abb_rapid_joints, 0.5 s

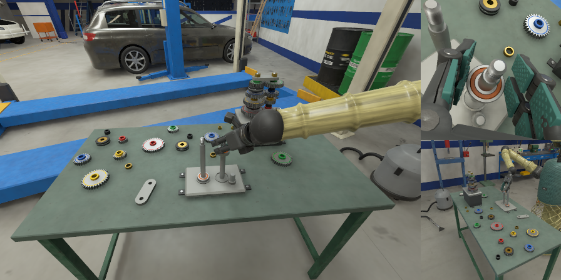R joints 142 56 42 137 -120 -42 -108, 652 -166 186, 68 30 -67, 40 -92 -1, 46. Torso joints 496. Base. Head -11 35. Camera 137 -18 582, 80 -16 -58, -20 -98 0
MoveAbsJ [142.4,55.9,41.7,137.4,-120.3,-42.2,-108.4], vmax, fine, tool0;
g_MoveTo 45.7;
Set_torso [496.2];
Set_base [0.0,0.0,0.0];
Set_head [-11.3,35.2];

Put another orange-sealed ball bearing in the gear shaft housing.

MoveAbsJ [129.6,56.5,42.0,138.4,-138.6,-43.4,-98.8], vmax, fine, tool0;
g_MoveTo 35.5;
Set_torso [497.8];
